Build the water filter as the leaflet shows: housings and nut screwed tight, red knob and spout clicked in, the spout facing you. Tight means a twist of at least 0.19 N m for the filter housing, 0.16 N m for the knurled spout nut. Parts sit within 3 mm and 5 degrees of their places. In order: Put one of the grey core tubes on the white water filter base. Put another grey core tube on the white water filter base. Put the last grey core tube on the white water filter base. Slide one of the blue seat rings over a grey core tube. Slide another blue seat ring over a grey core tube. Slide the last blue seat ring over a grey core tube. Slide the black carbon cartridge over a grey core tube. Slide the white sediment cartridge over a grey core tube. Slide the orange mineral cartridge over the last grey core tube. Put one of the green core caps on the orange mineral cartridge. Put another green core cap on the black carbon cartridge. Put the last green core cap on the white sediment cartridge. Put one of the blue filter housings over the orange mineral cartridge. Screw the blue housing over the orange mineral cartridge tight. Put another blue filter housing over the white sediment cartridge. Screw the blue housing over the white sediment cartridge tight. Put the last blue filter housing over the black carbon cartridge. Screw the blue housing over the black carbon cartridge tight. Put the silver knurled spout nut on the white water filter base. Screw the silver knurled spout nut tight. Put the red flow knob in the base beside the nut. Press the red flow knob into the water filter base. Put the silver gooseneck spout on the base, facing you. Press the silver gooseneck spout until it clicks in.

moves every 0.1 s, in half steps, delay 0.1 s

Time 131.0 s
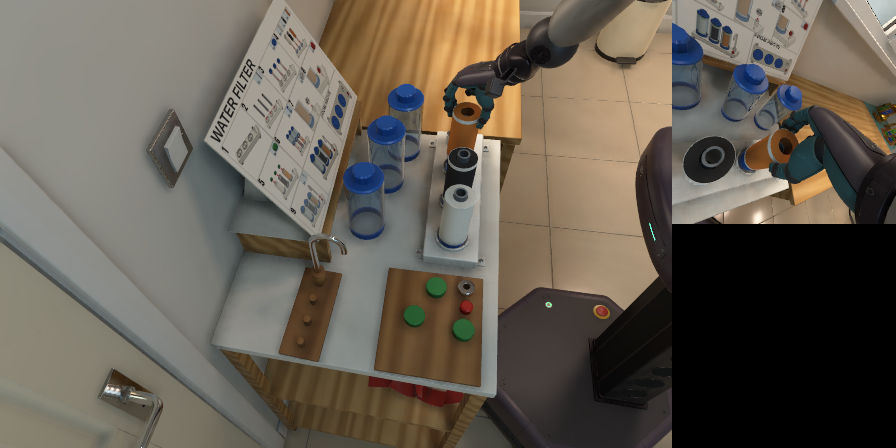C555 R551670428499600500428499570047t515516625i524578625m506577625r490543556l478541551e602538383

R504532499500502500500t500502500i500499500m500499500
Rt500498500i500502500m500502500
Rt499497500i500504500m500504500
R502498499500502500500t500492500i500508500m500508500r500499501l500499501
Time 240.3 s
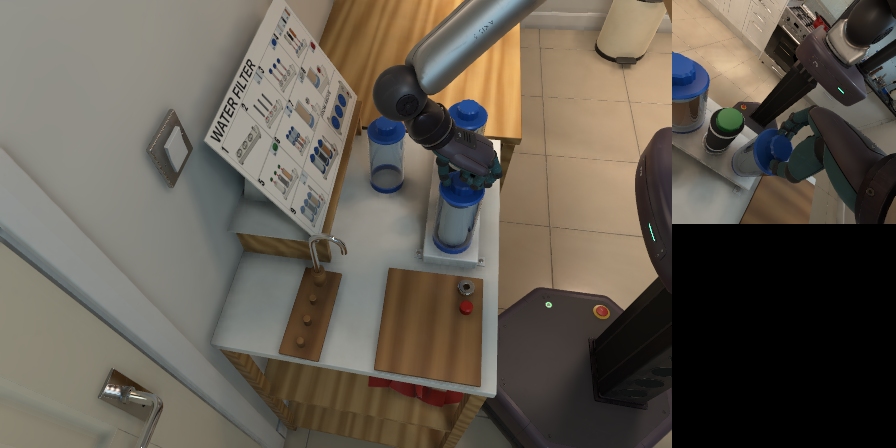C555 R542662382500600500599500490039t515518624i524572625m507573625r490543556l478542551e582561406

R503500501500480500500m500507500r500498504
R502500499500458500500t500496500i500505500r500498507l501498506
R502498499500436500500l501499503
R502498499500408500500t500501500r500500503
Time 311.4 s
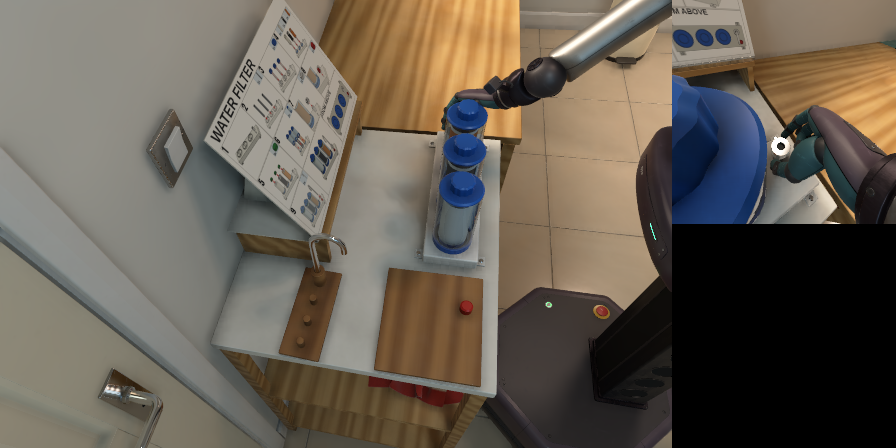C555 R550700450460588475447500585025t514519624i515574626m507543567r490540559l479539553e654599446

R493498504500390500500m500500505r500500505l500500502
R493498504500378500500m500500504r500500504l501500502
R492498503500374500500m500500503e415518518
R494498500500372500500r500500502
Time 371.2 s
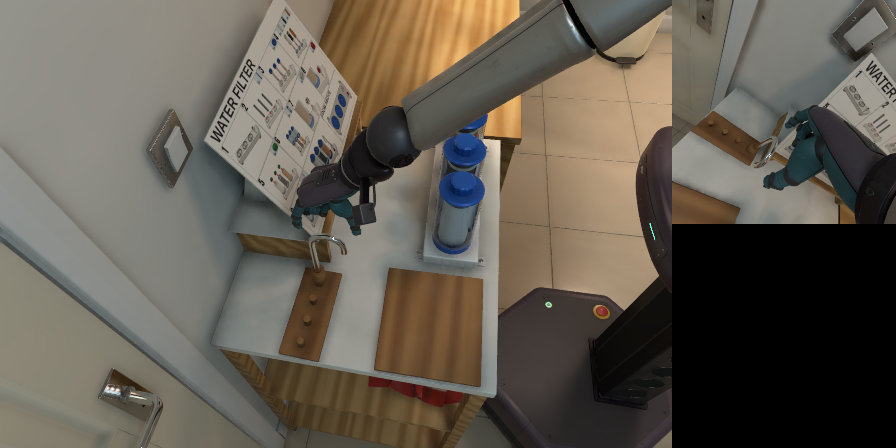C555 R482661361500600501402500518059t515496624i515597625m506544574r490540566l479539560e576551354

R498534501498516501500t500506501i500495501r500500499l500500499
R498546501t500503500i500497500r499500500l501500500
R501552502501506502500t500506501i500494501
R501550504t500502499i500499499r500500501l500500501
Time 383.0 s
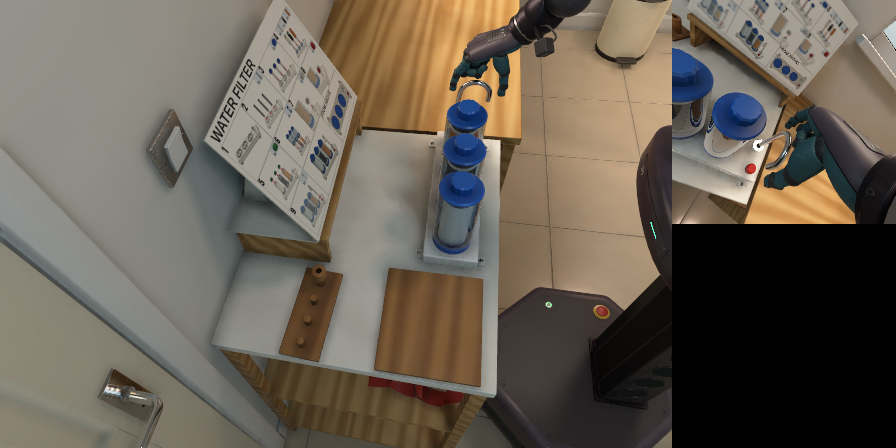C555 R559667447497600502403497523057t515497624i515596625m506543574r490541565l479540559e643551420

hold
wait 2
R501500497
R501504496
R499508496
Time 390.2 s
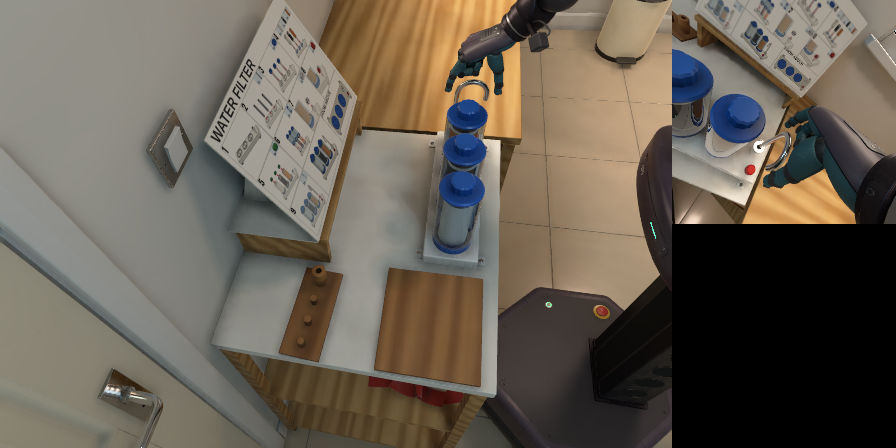C555 R557667448500600500402500519059t515497625i515597626m506544569r490540562l478540555e640551420

R501442497t500504501i500493501m500500503r500500503l501500503
R503444497t500501500i500497500m500500502r500500503l501500503
R501460497t500508501i500492501m500500498r500500499l500500499
R502478499t500513501i500488501m500500497r500500497l500500497
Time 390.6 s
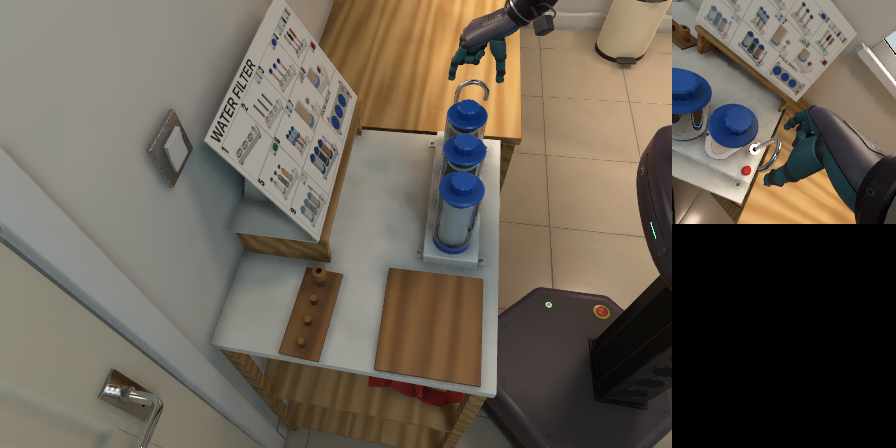C555 R557658448500600500402500519054t515499626i516593626m506544574r490540565l479539559e641547415

Rt500497499i500505499m500500501r500500501l500500501
hold
Rr500500502l500500502
Rr500500501l500500501
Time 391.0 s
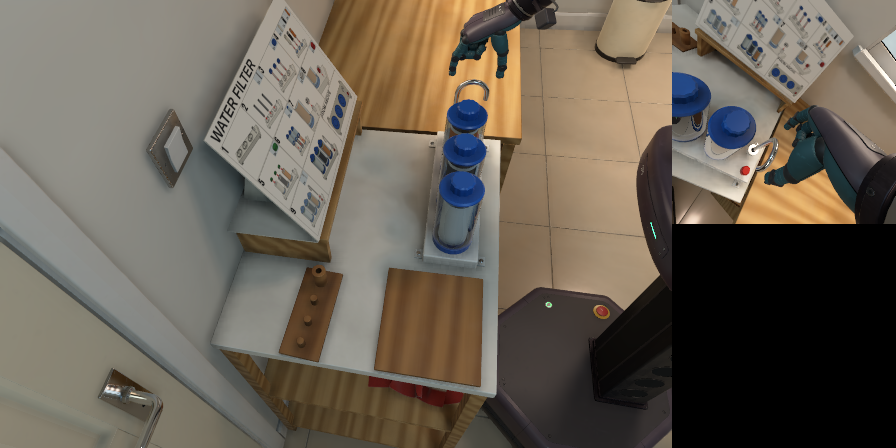C555 R557656448500600500402500519055t515499625i515595626m506543574r490540566l479539559e641546413

hold
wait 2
R512488485
R524478471
R540464455
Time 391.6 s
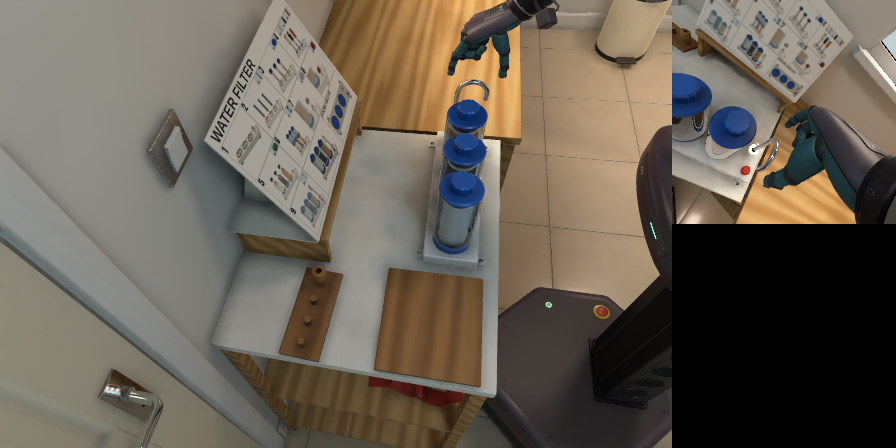C555 R557655447500600500402500519059t515497625i515597625m506544574r490540566l478539560e641545412

R548458446
R546462449
R537470458
R521482474
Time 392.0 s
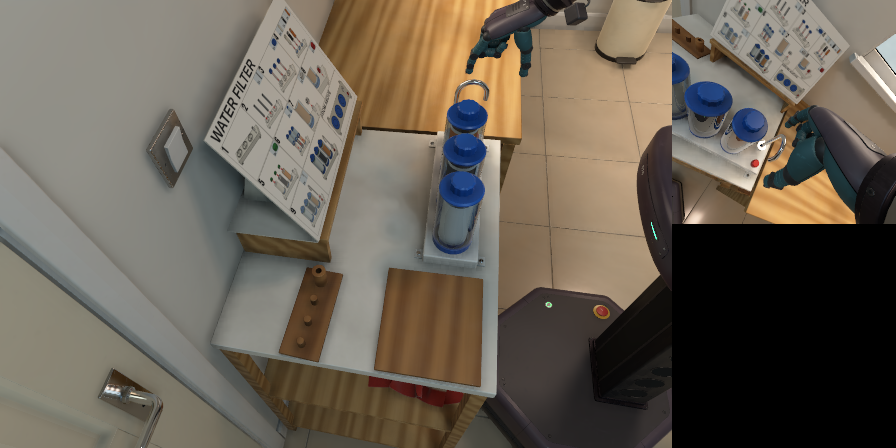C555 R565649439500600500402500519059t515497625i515597625m506544574r490540566l478539560e648540402

R511492488
hold
hold
hold
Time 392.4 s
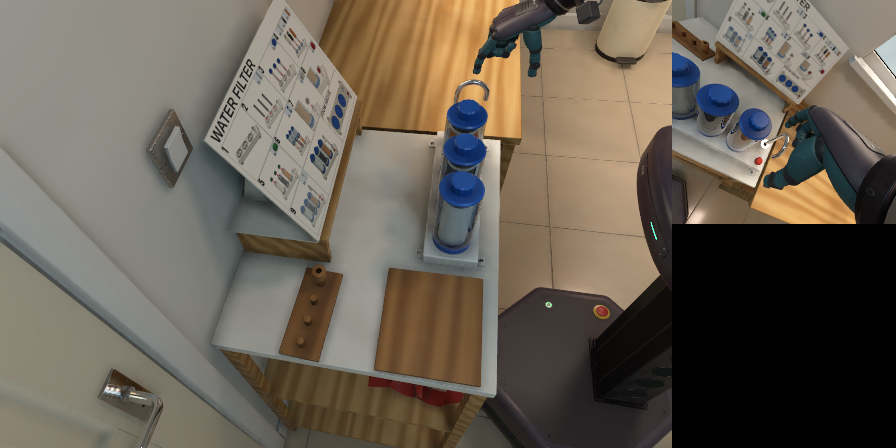C555 R567647437500600500402500519059t515497625i515597625m506544574r490540566l478539560e650538397

hold
hold
R500498500
hold
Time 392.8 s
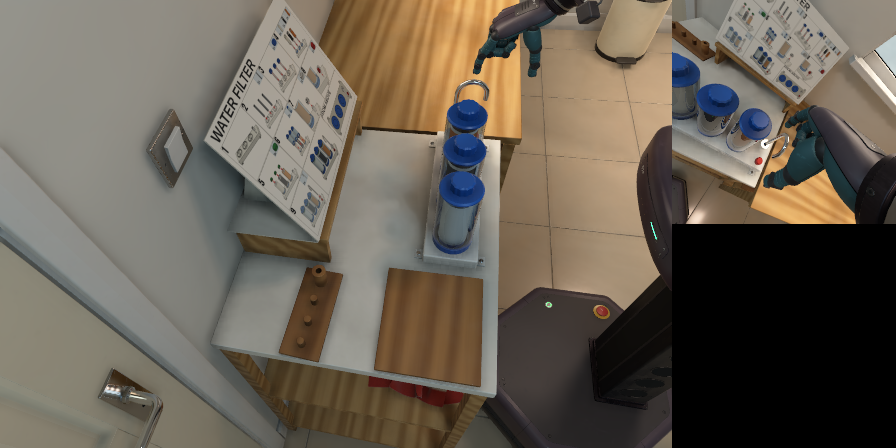C555 R567647437500600500402500519059t515497625i515597625m506544574r490540566l478539560e650538397

hold
R500500500
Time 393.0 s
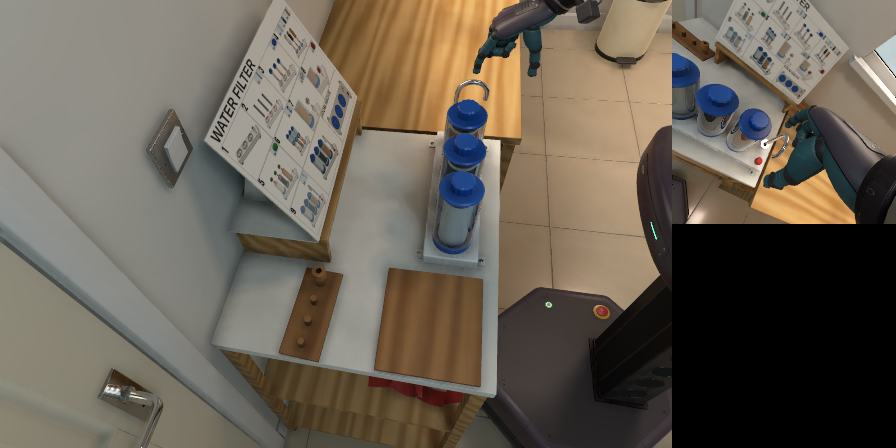C555 R567647437500600500402500519059t515497625i515597625m506544574r490540566l478539560e650538397

done
